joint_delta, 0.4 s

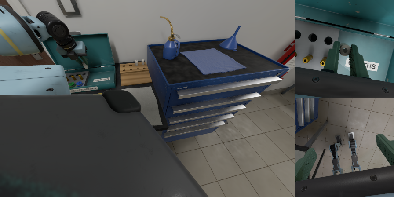R joints 154 21 -84 73 -63 115 -120, 499 -118 345, 1 0 -100, 0 -100 0, 110. L joints 104 135 -75 115 85 -73 49, 184 708 103, 17 36 -92, 91 -42 0, 19. Torso joints 357. Base. Head 54 49. Camera 177 63 395, 38 54 -75, 81 -58 0

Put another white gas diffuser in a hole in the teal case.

R501500500499500501500500 L526569462442531525366495 B500500500
